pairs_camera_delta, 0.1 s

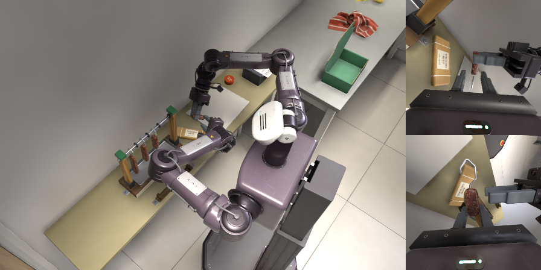R -38 -88 1629, -26 90 36, 42 44 -79, 28. L 8 -60 1615, -40 -44 80, 26 -90 -36, 35. Base. Camera 2230, 2 -56 -83

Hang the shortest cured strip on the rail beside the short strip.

R: position x=+0 y=+0 z=+0 rotation rx=+0.0 ry=-0.1 rz=+0.0 grip=-3 | L: position x=-1 y=-2 z=+2 rotation rx=+0.4 ry=-0.4 rz=+0.6 | base forward=+0 left=+0 turn_left=+0.0
